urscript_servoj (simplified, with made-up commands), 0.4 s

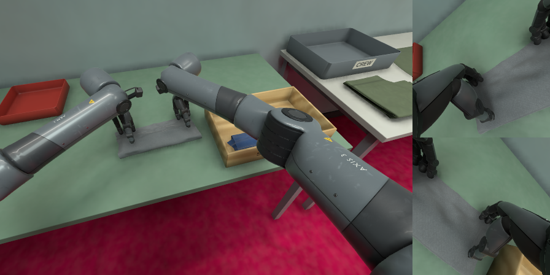R joints 78 5 -63 43 64 -73 28, 662 86 33, -34 -15 -93, 85 38 -37, 75, tips 17 1 124, 28 92 125, 6 93 124, -17 93 121. L joints 37 56 -37 101 53 -89 65, 588 270 33, -33 -16 -93, -85 -38 37, 75, tips 17 -1 124, 28 -93 125, 6 -92 124, -17 -93 121. Torso joints 583. Base. Head 0 49. Camera 127 0 536, 66 0 -75, 0 -100 0
right: servoj([1.3546, 0.0829, -1.1026, 0.7567, 1.1172, -1.2806, 0.4817])
right: rq_move(55)
right: set_thumb([0.017, 0.001, 0.124])
right: set_index([0.028, 0.092, 0.125])
right: set_middle([0.006, 0.093, 0.124])
right: set_ring([-0.017, 0.093, 0.121])
left: servoj([0.6477, 0.9722, -0.6542, 1.7686, 0.9215, -1.5600, 1.1310])
left: rq_move(55)
left: set_thumb([0.017, -0.001, 0.124])
left: set_index([0.028, -0.093, 0.125])
left: set_middle([0.006, -0.092, 0.124])
left: set_ring([-0.017, -0.093, 0.121])
set_torso([0.583])
set_base([0.000, 0.000, 0.0000])
set_head([0.0018, 0.8493])

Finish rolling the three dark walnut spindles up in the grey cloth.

right: servoj([1.3589, 0.1083, -1.0893, 0.8053, 1.1146, -1.3126, 0.4988])
right: rq_move(3)
right: set_thumb([0.017, -0.007, 0.124])
right: set_index([0.029, 0.105, 0.124])
right: set_middle([0.006, 0.101, 0.124])
right: set_ring([-0.017, 0.101, 0.121])
left: servoj([0.6559, 0.9852, -0.6364, 1.7831, 0.9390, -1.5803, 1.1252])
left: rq_move(38)
left: set_thumb([0.017, 0.001, 0.124])
left: set_index([0.028, -0.097, 0.125])
left: set_middle([0.006, -0.095, 0.124])
left: set_ring([-0.016, -0.095, 0.121])
set_base([0.000, 0.000, -0.0002])
set_head([0.0029, 0.8482])
